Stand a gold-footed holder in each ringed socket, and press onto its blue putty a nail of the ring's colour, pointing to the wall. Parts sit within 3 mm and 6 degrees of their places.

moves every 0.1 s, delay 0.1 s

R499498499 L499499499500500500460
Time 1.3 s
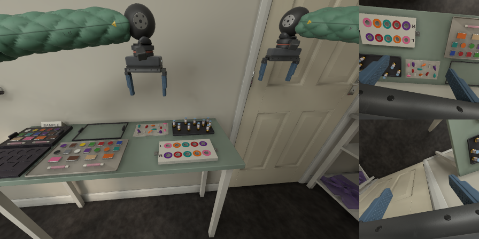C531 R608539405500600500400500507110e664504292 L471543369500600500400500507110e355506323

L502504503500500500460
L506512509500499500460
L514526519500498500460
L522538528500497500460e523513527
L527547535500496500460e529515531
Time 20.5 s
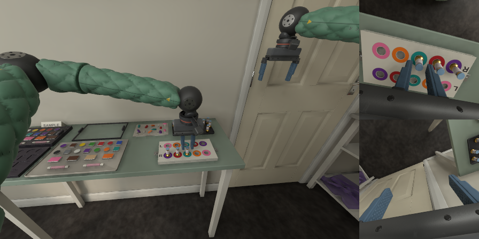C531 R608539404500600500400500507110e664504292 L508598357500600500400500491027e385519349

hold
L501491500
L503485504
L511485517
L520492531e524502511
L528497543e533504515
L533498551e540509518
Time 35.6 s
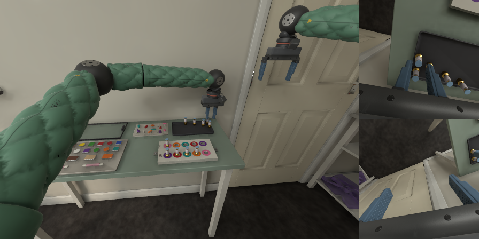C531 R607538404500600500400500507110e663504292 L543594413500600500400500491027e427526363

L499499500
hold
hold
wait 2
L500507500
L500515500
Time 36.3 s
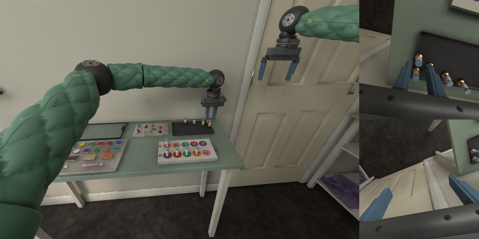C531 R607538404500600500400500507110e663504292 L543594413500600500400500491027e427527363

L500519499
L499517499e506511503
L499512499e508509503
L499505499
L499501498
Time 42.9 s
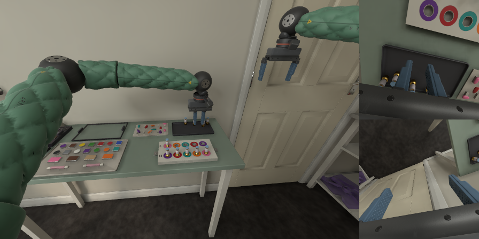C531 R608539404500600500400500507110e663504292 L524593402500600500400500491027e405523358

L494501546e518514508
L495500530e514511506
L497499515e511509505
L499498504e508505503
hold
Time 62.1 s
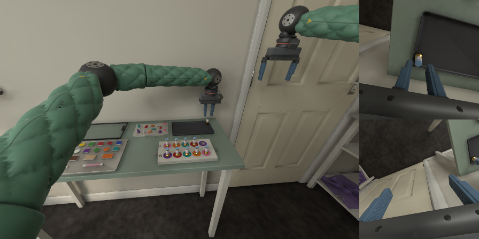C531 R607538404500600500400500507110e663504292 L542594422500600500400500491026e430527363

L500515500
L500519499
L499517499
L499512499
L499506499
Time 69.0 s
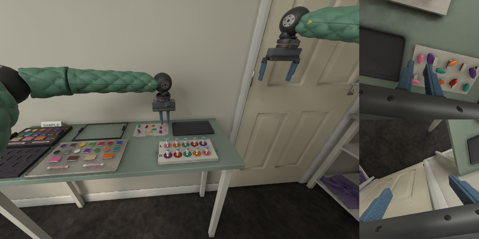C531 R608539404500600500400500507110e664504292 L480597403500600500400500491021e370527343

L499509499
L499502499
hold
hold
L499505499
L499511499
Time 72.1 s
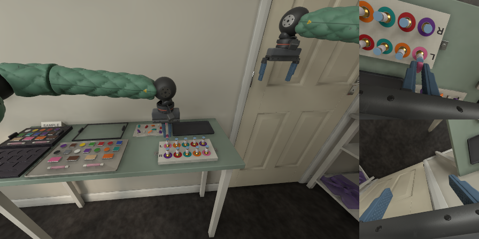C531 R608539404500600500400500507110e664504292 L486594371500600500400500492012e365522339

L500499498499500500497
L500499499500500500497
L499499499500500500497
L499499499500500499497
L499502500500500499497
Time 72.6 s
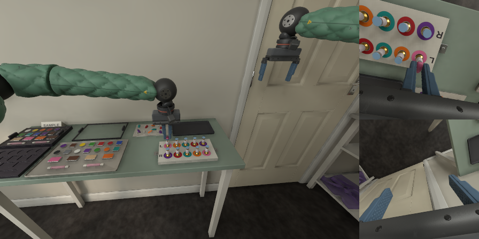C531 R608539404500600500400500507110e664504292 L487594370500600500400500492012e365522339

L499505500500500500497
L499505499500500500497
L499503499500500500509
hold
hold
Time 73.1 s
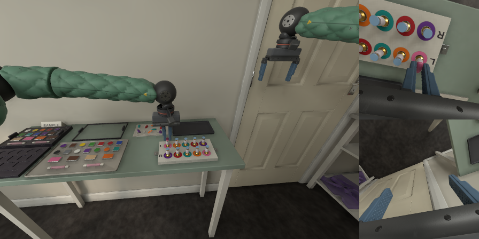C531 R608539404500600500400500507110e664504292 L487596370500600500400500492013e365524339

hold
L499498499
L499494499
L499490499
L499491499
hold
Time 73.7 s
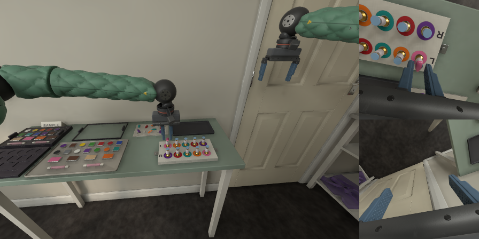C531 R608539404500600500400500507110e664504292 L486594370500600500400500492021e365523339

hold
hold
L499499499500500500479
hold
hold
hold
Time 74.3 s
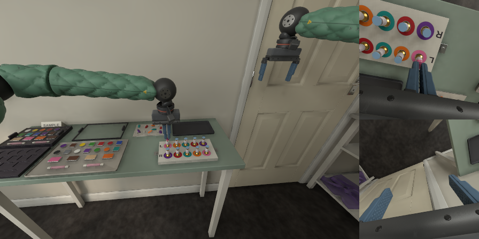C531 R608539404500600500400500507110e664504292 L486594370500600500400500492000e365523339

L500500499
L500503499
L499505499
L499505499
L499504499
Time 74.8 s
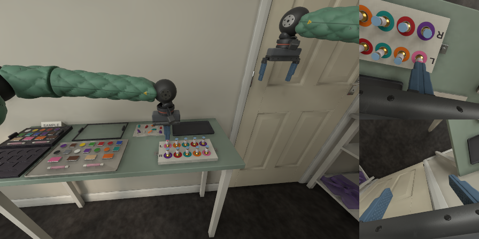C531 R608539404500600500400500507110e664504292 L487595370500600500400500492000e365524339

hold
hold
L498496503500500500521
L496489509
L490487525e500499500
L485491541e502502502
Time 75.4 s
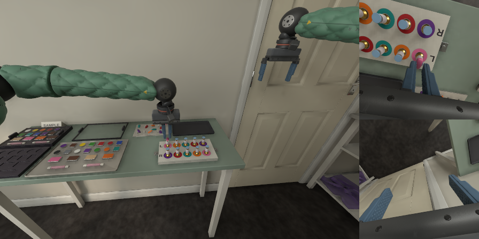C531 R608539405500600500400500507110e664504292 L486594372500600500400500492021e365523339

L481496554e504507505
L479499560e506512508
L479499562e508511509
L480501558501501500500e510510510
L485510543e511512511
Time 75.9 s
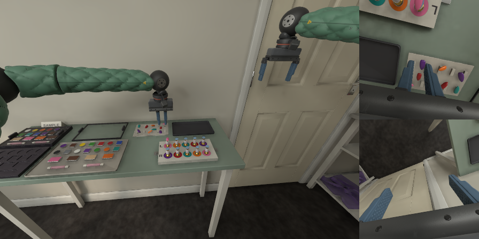C531 R608539404500600500400500507110e664504292 L476592402500600499400500492021e366526341

L491520524e508515510
L496524510e507516509
L498521502e505514507
L499512499e506509506
hold
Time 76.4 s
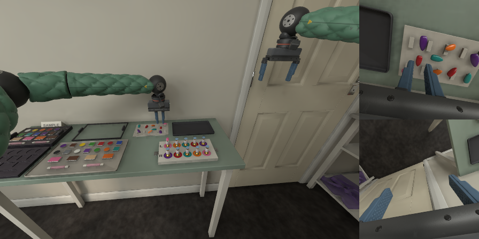C531 R608539404500600500400500507110e664504292 L473601412500600500400500493021e367531343

hold
hold
L500505499
L499511499
L499514499
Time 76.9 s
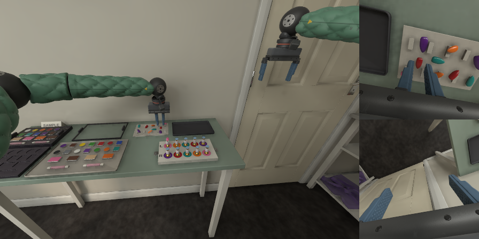C531 R608539404500600500400500507110e664504292 L473603412500600500400500493021e367531343

L499512499
L500507499
L499503499
hold
L499499499500500500489
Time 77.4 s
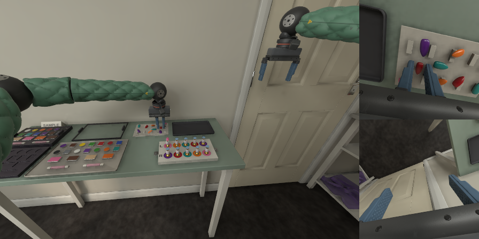C531 R608539404500600500400500507110e664504292 L473608412500600500400500493021e367534344

hold
hold
L499499499500500500496
hold
L499499499500500500496
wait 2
L500488498
L503475495
L516460485e510483502
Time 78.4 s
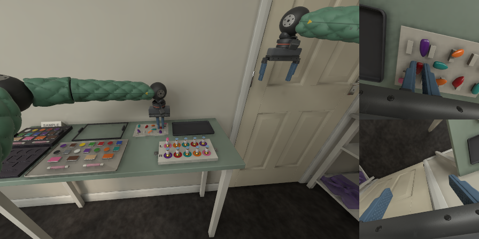C531 R608539404500600500400500507110e664504292 L473606411500600500400500493013e368532343

L529455473e516478504
L543465461500499500500e523481509
L548484456e527489513
L552496453e533492516
L552498453e535494516
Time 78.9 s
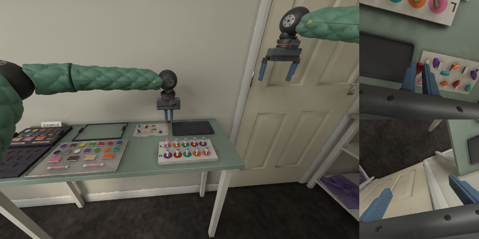C531 R608539404500600500400500507110e664504292 L489591397500600500400500492013e375524345

L551499453500499499500e537495516
L549499454e539495516
L538503464e533499514
L525507476e524504511
L512507487
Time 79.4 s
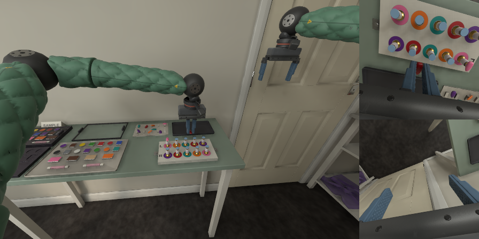C531 R608539404500600500400500507110e663504292 L514592375500600501400500491013e391518352

hold
hold
hold
L500502499
L500505499
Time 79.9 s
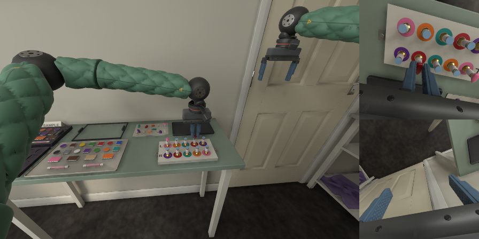C531 R608539404500600500400500507110e664504292 L518594372500600500400500491013e394519353

L499505499
L499503500500500500510
L499501500500500500508
L499499499
hold
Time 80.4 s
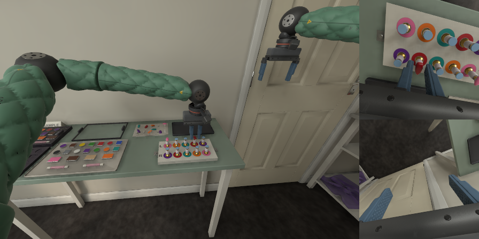C531 R608539404500600500400500507110e664504292 L518596372500600500400500491022e394520354

L499497499
L499494501
L498490502
L498491501
hold
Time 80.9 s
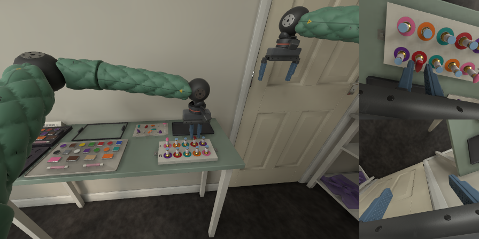C531 R608539404500600500400500507110e664504292 L518594373500600500400500491021e394519353

hold
L500499499
hold
hold
L499499499500500500479
hold
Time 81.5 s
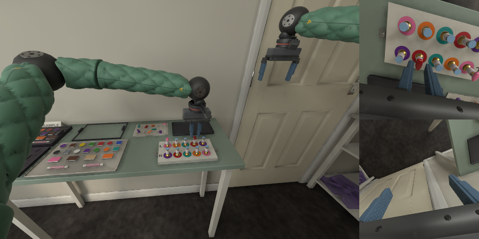C531 R608539404500600500400500507110e664504292 L518593373500600500400500491021e394519353

hold
hold
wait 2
L499500499
L499503499
L499505499
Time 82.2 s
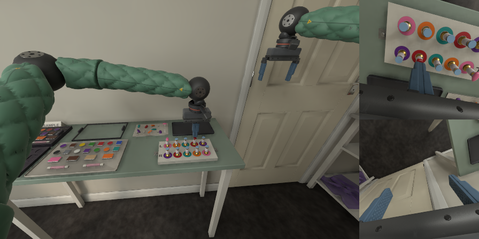C531 R608539404500600500400500507110e664504292 L518594373500600500400500491000e394519353

L499505499
L499504499
hold
hold
L496495500499497500521
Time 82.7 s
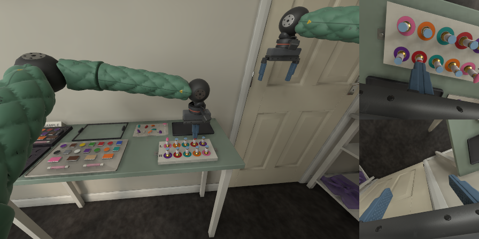C531 R608539404500600500400500507110e664504292 L518595373500600500400500491000e394520354

L490489502498492500500
L475487508495480500500e483498493
L459491514492467500500e469502488
L448495518489458498500e457509483
L443498521488453496500e450515479
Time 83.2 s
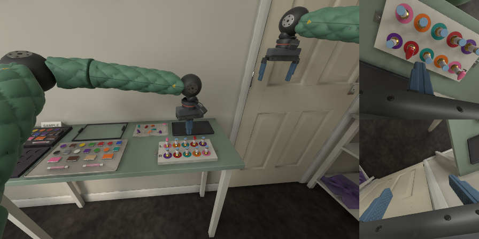C531 R607539404500600500400500507110e663504292 L506592377502600491410498457000e381520348

L442498523488450494500e445517474
L442498524489449492500e444518470
L442498525491449490500e444519465
L444497526493451489500e447519462
L444498527495452488500e449519459
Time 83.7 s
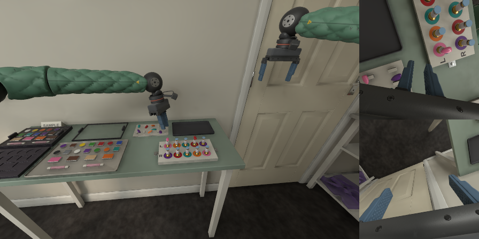C531 R608539404500600500400500507110e664504292 L480591388525595484467492406021e357526334

L450499525498456488500e458516462
L463509519499467491500
L478519512500480495500
L492523504500492498500
L498520501
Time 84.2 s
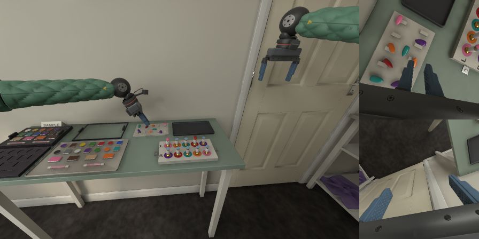C530 R608538405500600500400500507110e665504293 L458596400547588504532487406021e336535316

L501511499
hold
hold
hold
hold
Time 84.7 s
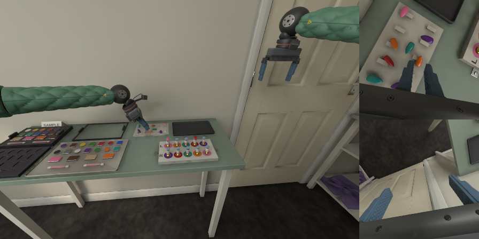C531 R608538404500600500400500507110e664504292 L457601400547588504533487406021e336536316

L500499499
hold
L501499499
hold
hold
hold
